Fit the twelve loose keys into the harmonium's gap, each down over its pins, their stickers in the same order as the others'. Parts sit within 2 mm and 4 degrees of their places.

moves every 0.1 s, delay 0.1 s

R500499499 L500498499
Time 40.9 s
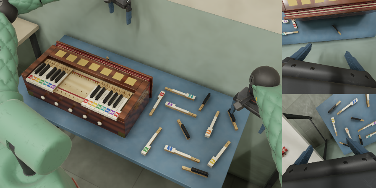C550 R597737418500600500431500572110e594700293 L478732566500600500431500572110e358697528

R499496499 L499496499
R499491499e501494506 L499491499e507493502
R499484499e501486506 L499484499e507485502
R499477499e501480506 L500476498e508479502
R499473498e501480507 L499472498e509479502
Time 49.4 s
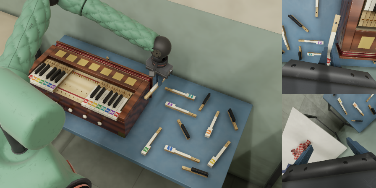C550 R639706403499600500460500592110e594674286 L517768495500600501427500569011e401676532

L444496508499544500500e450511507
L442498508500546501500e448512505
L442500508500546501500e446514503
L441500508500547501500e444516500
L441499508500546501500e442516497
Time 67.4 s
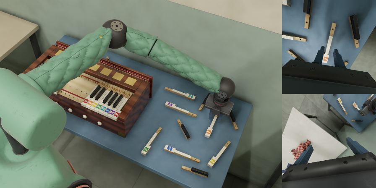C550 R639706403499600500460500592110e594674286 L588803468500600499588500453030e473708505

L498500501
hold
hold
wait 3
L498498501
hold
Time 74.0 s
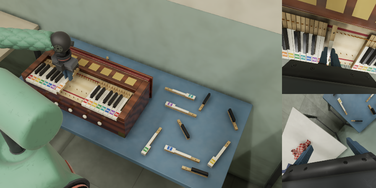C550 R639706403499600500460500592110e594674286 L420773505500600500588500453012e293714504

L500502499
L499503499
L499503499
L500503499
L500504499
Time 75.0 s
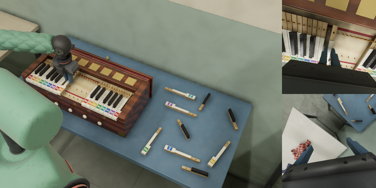C550 R639706403499600500460500592110e594674286 L419778505500600500588500453012e293714504

L500503499
hold
hold
L499499499500500500510
L499499499500500500505
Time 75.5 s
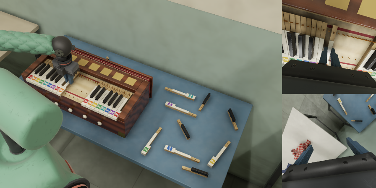C550 R639706403499600500460500592110e594674286 L419779505500600500588500453013e293714504

hold
hold
hold
hold
hold
L500494499
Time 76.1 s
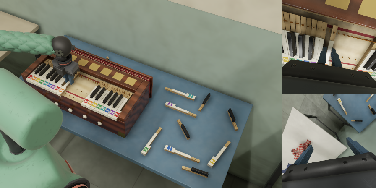C550 R639706403499600500460500592110e594674286 L419779505500600500588500453017e293714504

L500488499
L500481499
L501476499500500500514
L508480496
L519490491500501500500
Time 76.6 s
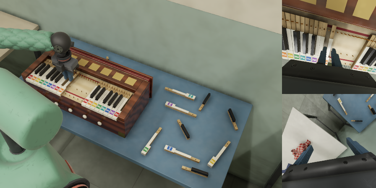C550 R639706403499600500460500592110e594674286 L420771504500600500588500453021e295713505

L534498484
L549499477500502500500e562470543
L557498474e573464545
L560498473501502500500e580464542
L559499472500502500500e584469535
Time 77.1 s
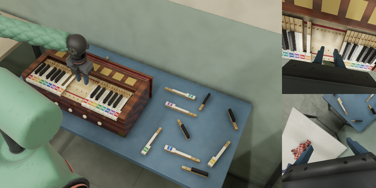C550 R639706403499600500460500592110e595674287 L443770495500600500587500451031e325698524

L562497470500503499500e589472530
L563498470500503499500e590476524
L564499470e593480517
L564499470499502499500e590485510
L565498470500503499500e590489504
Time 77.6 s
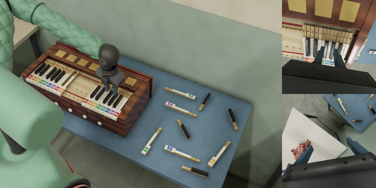C550 R639706403499600500460500592110e594674286 L477770479499600500585501447031e373685535

L565499471500503499500e587493499
L566499470e584496494
L566498470499502499500e581498489
L565499471500503499500e578502485
L565498472500503499500e575503481
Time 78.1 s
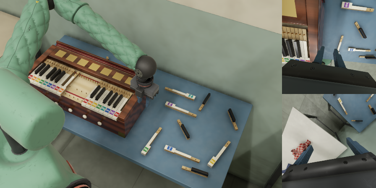C550 R639706403499600500460500592110e594674286 L513770463499600500582501443031e417681530

L565498472500502499500e571505478
L566498471500502499500e570508474
L566498471500502499500e567509471
L564499472500502499500e563512469
L563500472500503499500e561514466
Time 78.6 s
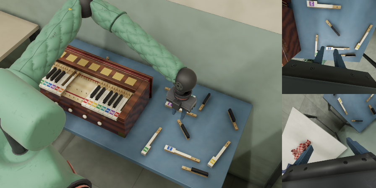C550 R639706403499600500460500592110e594674286 L549770447499600500580501440031e453683516

L563505473e559517463
L564513473500502498500e558522460
L560525474500502498500e556532459
L550536479500502499500e548537462
L535545486e536539470
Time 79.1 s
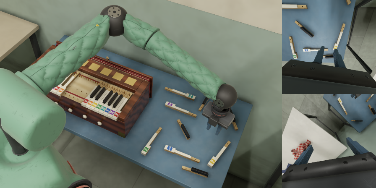C550 R639706403499600500460500592110e594674286 L582779432499600500577501436031e481693495

L519547494e522537481
L507542499e513534489
L501534502e508528493
L499524501500501499500
L499513501
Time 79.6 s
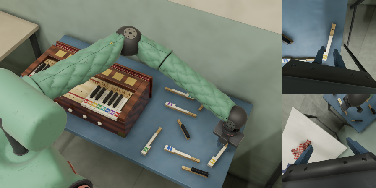C550 R639706403499600500460500592110e594674286 L590801429499600500577501436031e487706490

L499504501
hold
hold
hold
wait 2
L498498501
